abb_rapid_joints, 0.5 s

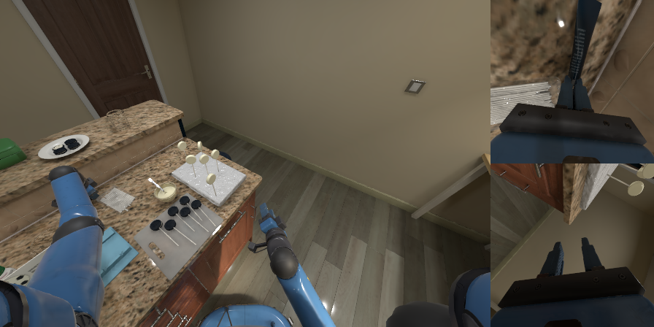R joints -31 -23 137 -32 -50 83, 461 -96 999, 94 8 -33, 21 64 74, 36. L joints 45 55 40 0 -73 -76, 595 724 935, 27 27 -92, 47 80 37, 7. Torso joints 663. Base. Camera 113 -1 1594, 72 -1 -69, -2 -100 0
T_ROB_R: MoveAbsJ [-30.7,-22.8,136.7,-32.5,-50.1,83.4], vmax, fine, tool0;
T_ROB_R: g_MoveTo 36.3;
T_ROB_L: MoveAbsJ [44.5,55.3,39.7,-0.5,-72.5,-76.0], vmax, fine, tool0;
T_ROB_L: g_MoveTo 7.4;
Set_torso [663.4];
Set_base [0.0,0.0,0.0];

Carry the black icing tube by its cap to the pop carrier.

T_ROB_L: MoveAbsJ [44.5,54.2,45.7,-0.5,-77.5,-76.0], vmax, fine, tool0;
T_ROB_L: g_MoveTo 4.7;
Set_base [-0.1,-0.2,0.0];
